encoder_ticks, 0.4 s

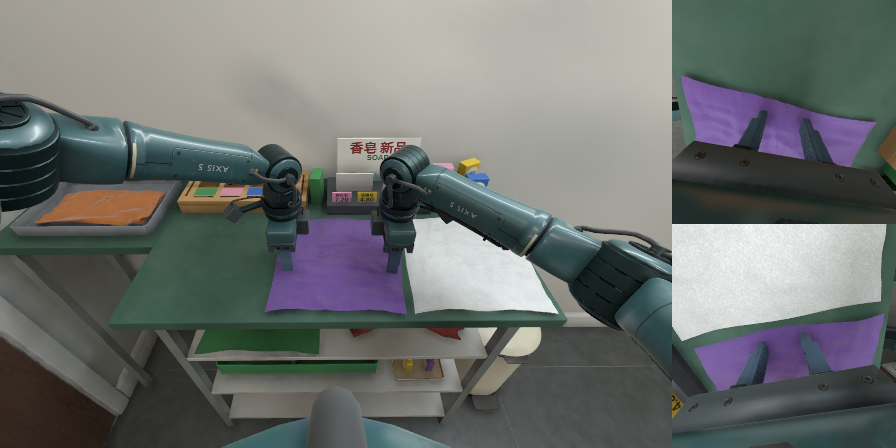R joints 65 21 -68 76 -116 96 139, 529 -110 14, 0 -1 -100, -100 -1 0, 45. L joints 98 16 -122 74 -74 64 143, 532 95 14, 0 1 -100, 100 0 0, 45. Torso joints 345. Base. Head 0 42. Camera 112 0 480, 74 0 -67, 0 -100 0
2785,2288,1274,2916,726,3140,3629,45,3159,2227,657,2894,1208,2776,3674,45,345,0,0,2048,2048,2525

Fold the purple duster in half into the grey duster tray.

2784,2286,1272,2911,723,3134,3627,36,3153,2226,655,2888,1207,2773,3671,37,345,0,0,2048,2049,2525
